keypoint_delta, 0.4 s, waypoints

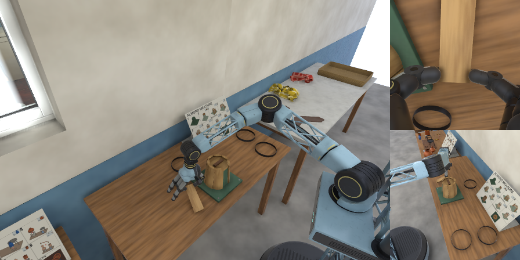R -12 1052 891, -1 100 1, -88 0 -48, 42, tips 0 -34 158, 30 114 165, 0 31 160, -30 114 165. Base. Camera 1130, 1 59 81, 100 -2 0

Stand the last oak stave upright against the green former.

R515466472488500493516500507t500502499i500504497m500496498r500507495 B500500500
